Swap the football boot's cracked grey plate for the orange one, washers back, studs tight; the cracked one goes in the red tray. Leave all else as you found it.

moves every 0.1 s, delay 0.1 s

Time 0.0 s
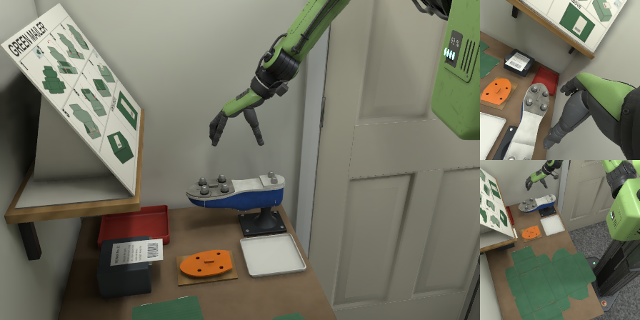C528 R493615494500600500400500502096t515488623i521606624m504606625r487607622e562509499

hold
Rm500498500
Ri498500500m500481499r500489501
Ri496500500m500456485r500458494
Ri495500500m502446462r502437467
Rm502460457r503451448
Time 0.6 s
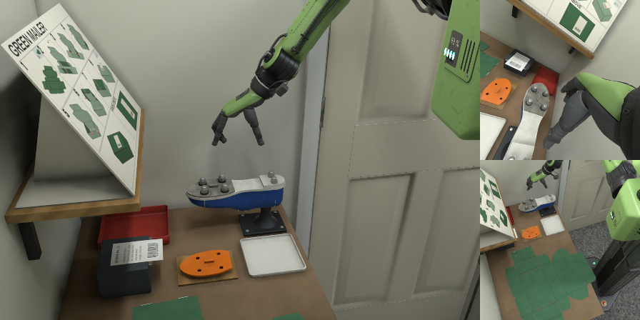C528 R493615494500600500400500502085t515488623i518605624m504571617r487575620e562509499

Ri498500500m502484470r502480458
Rr501497480
Rm500499494r500499493
Rt500501500i500499500m500500496r500500495
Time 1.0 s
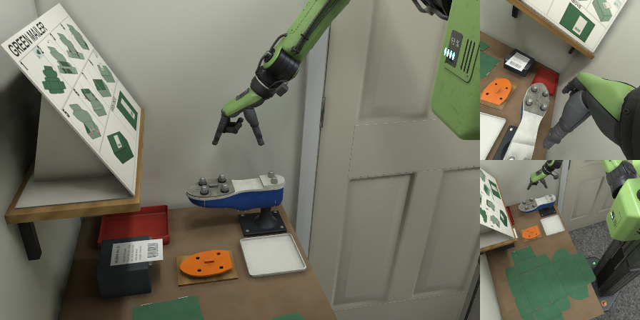C528 R493615494500600500400500502072t515488623i515605624m506544578r490540570e562509499

R502501497500501501500t500509501i500491501m500500497
R504502491501501504500t500514501i500488501
R507502482503503507500t500515501i500485501
R510503472504505511500t500513500i500486500
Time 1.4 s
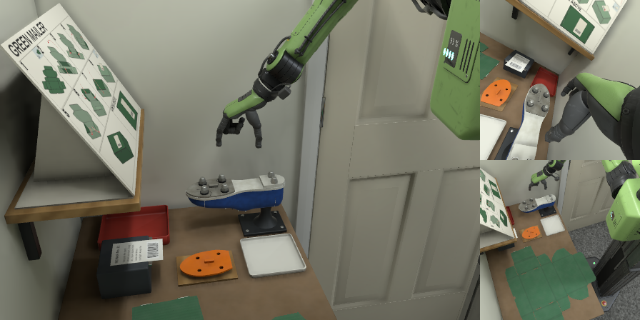C528 R494615491496600501400496503055t515499624i515594625m506544575r490540566e565511499

R508500463504507512500t500513500i500487500
R504496459505508511500t500513500i500488500
R499493457505509509500t500512500i500488500
R495491456504509507500t500510500i500488500
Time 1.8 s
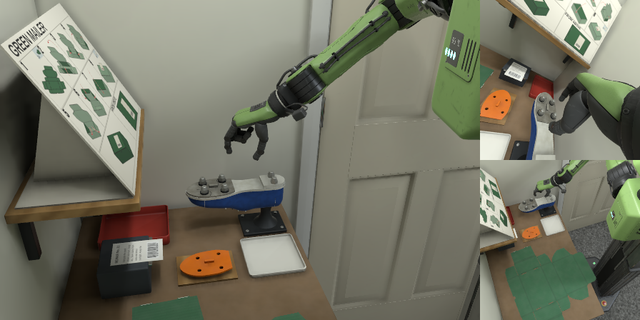C528 R496614476481598509403480513030t515515624i515577625m506544575r490540566e586532497

R493488457502509504500t500509500i500493500
R492487458501508501500t500508500i500496500
R493487458500507498500t500503500i499497500
R494487458498505495500t500499500i500499500
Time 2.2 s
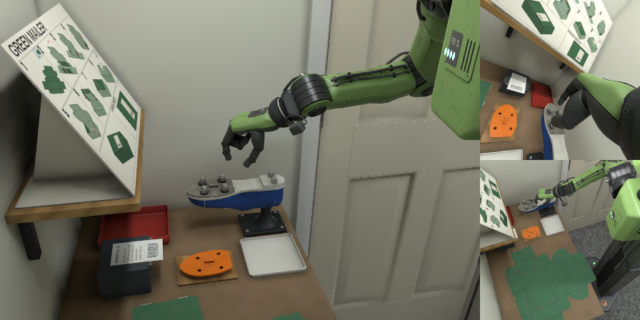C528 R493609458478597515406475525015t515526625i516568625m506544574r490540566e596565478

R494489457496503493500t501510497i501488497m500500498r500500499
R495491455494501491500t500502500i500498500m500499500r501500500
R496491455493498490500t501510498i501491498m500500499r500500499
R496492458493496491500t499496501i499504501m500500501r500500501
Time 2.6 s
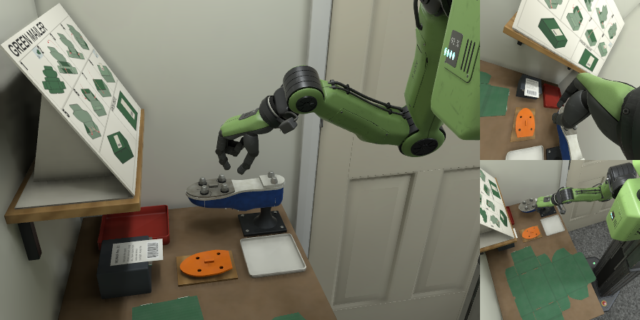C528 R492604439490599509405487530007t516531624i516562625m506543574r490540566e587588450

R497494466494496492500t499497501i499504501
R498496476495496494500t499495501
R499498486
R500499495499499499500
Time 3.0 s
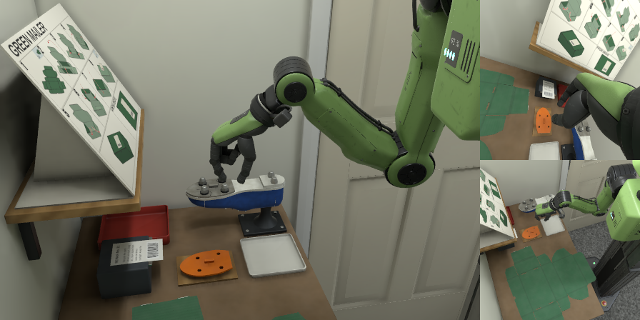C528 R491602426499600501403499524011t515528624i515565625m506544574r490540566e575595431

hold
hold
hold
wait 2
B499500500
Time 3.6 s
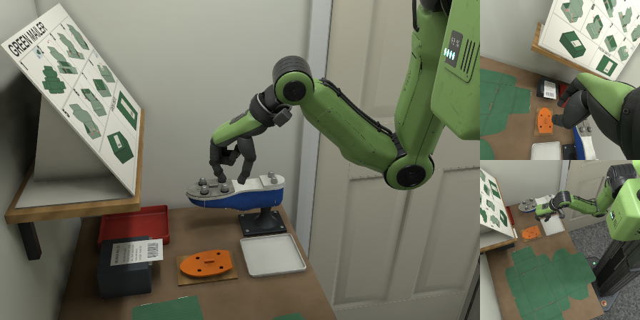C528 R491602425500600500403500524011t515528624i515565625m506544574r490540566e574595430

B490500500
B475500500
R503499499 B461500500
B453500501
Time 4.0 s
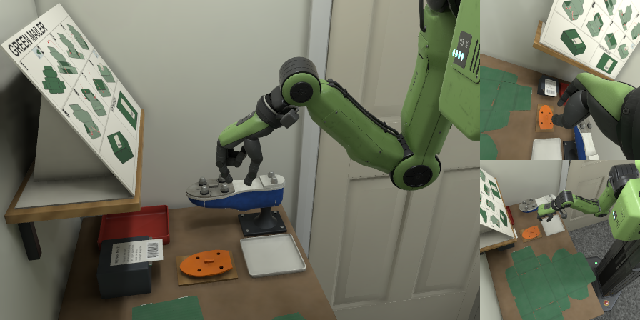C528 R496602425501600500403501524011t515528624i515565625m506544574r490540566e579595430

B453500501
B462500500
B478500500
B493500502
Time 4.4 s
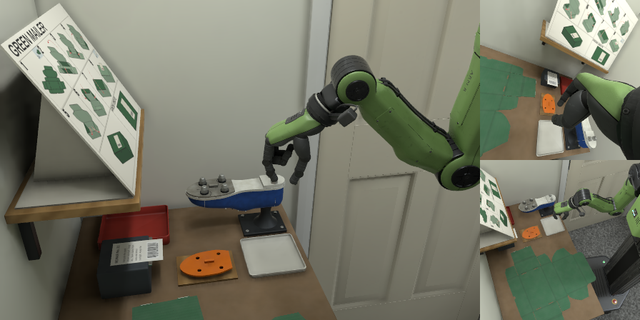C528 R517601425499600500403499524011t515528624i515565625m506544574r490540566e598595429

B500500506
B501500513
B500500520
R503499499500500500500 B499500527
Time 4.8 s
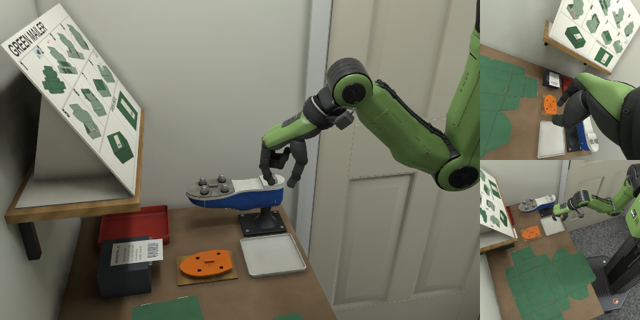C528 R514602422500600500402500521011t515528624i515565625m506544574r490540566e599595429

B498500533
B498500539
B498500546
B497500552
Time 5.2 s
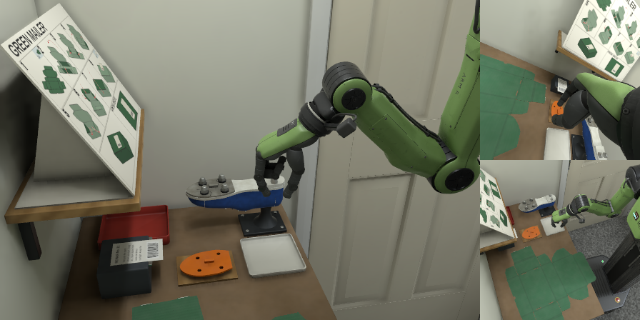C528 R511602411500600500401500511011t515528624i515565625m506544574r490540566e594595426

B497500557
R501499499 B497500561
B496500565
B496500570
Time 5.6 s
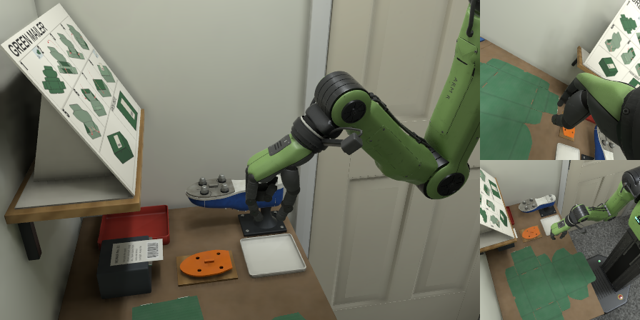C528 R507602392500600500400500493011t515528624i515565625m506544574r490540566e586595422

B496500574
B496500577
B496500580
B496500583
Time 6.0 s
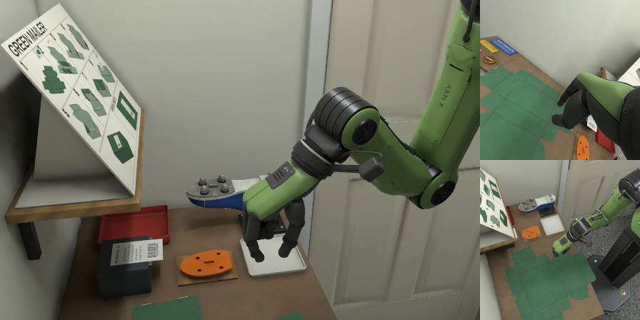C528 R507602367500600500404500471011t515528624i515565625m506544574r490540566e578595414

R500500499 B495500585
B495500585
B495500586
B496500586
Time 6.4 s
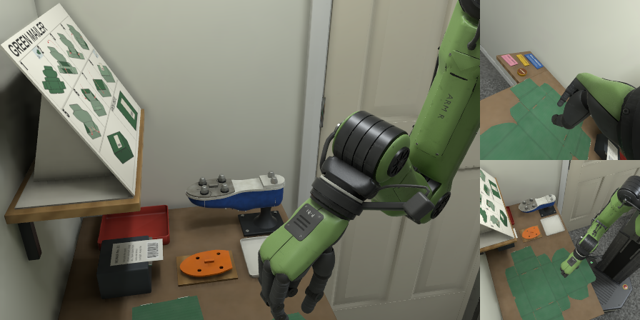C528 R514602339500600500414500448011t515528624i515565625m506544574r490540566e570595402

B496500586
B495500584
B495500582
B496500581
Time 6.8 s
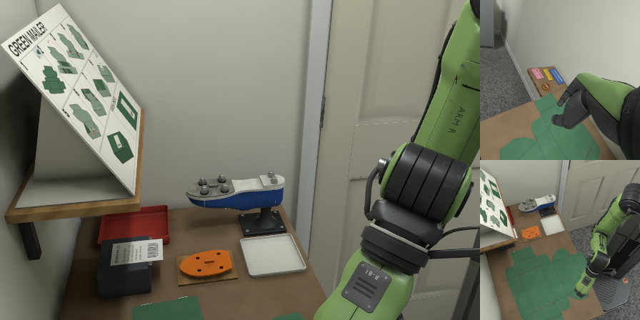C528 R527602314500600500430500428011t515528624i515565625m506544574r490540566e566595390

B496500578
B496500574
B496500571
B496500567
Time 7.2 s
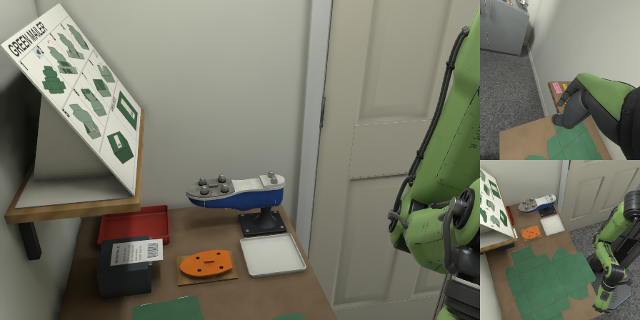C528 R544602295500600500448500414011t515528624i515565625m506544574r490540566e565595377

B496500562
R500500501 B497500557
B497500551
B497500545
